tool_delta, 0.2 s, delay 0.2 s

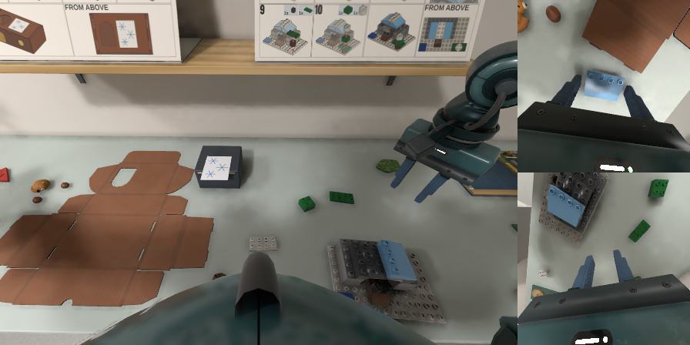R 290 297 247, 1 100 1, -63 0 78, 35. L -670 432 215, 28 96 7, 28 -1 -96, 78. Base. Head 0 46. Camera 454, 0 72 70, 100 0 0

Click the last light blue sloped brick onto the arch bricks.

R500500500 L498500504500500500500 B500500500
